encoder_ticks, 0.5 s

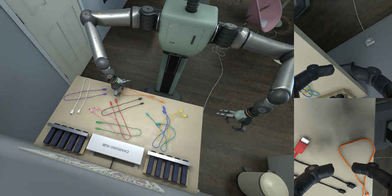R joints 93 76 -116 117 -62 3 -44, 387 -338 50, -5 25 -97, -99 12 8, 25, tips 0 -22 129, 23 101 130, 0 20 131, -23 102 129. L joints 106 84 -113 109 -69 3 -14, 469 442 139, 20 -16 -97, 64 77 0, 25, tips 0 22 129, 23 -103 129, 0 -21 131, -23 -103 129. Torso joints 770. Base. Camera 858 -48 966, -46 -8 -89, -26 96 5
3111,2910,723,3376,1346,2086,1549,25,0,-22,129,23,101,130,0,20,131,-23,102,129,3259,2999,768,3291,1260,2082,1889,25,0,22,129,23,-103,129,0,-21,131,-23,-103,129,770,0,0,2048

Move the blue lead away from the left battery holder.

3120,2914,730,3381,1330,2094,1552,25,0,-22,129,23,103,129,0,20,131,-23,103,129,3258,2987,770,3288,1260,2083,1901,25,0,23,129,23,-103,129,0,-20,131,-23,-103,129,770,0,0,2048
